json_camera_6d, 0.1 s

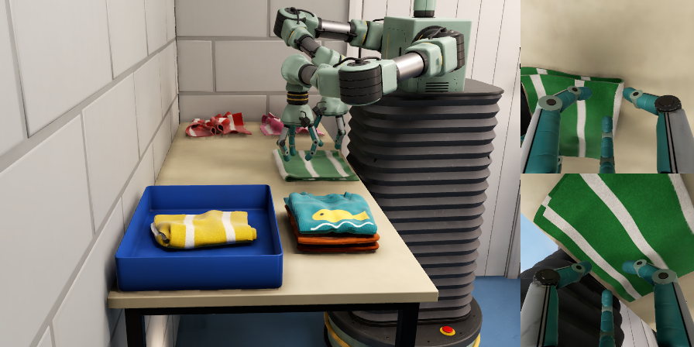R 224 -98 1665, 3 95 32, -37 -29 88, 52, tips 0 -34 147, 30 17 147, -30 17 147. L 103 -55 1532, -1 95 32, -76 20 -62, 53, tips 0 34 146, 30 -17 147, -30 -17 147. Base. Camera 506, 1 -95 -31
{"right": {"position": [0.224, -0.098, 1.665], "rotation": [-0.927, 0.147, -0.346, -0.374, -0.288, 0.882], "gripper": 0.052, "thumb": [0.000, -0.034, 0.147], "index": [0.030, 0.017, 0.147], "middle": [-0.030, 0.017, 0.147]}, "left": {"position": [0.103, -0.055, 1.532], "rotation": [0.653, 0.243, -0.717, -0.757, 0.203, -0.621], "gripper": 0.053, "thumb": [0.000, 0.034, 0.146], "index": [0.030, -0.017, 0.147], "middle": [-0.030, -0.017, 0.147]}, "base": [0.000, 0.000, 0.000]}

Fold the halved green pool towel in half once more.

{"right": {"position": [0.229, -0.089, 1.638], "rotation": [-0.848, 0.186, -0.496, -0.529, -0.261, 0.808], "gripper": 0.052, "thumb": [0.000, -0.035, 0.147], "index": [0.030, 0.017, 0.147], "middle": [-0.030, 0.017, 0.147]}, "left": {"position": [0.096, -0.053, 1.532], "rotation": [0.695, 0.237, -0.679, -0.719, 0.211, -0.662], "gripper": 0.053, "thumb": [0.000, 0.035, 0.147], "index": [0.030, -0.017, 0.147], "middle": [-0.030, -0.017, 0.147]}, "base": [0.000, 0.000, 0.000]}
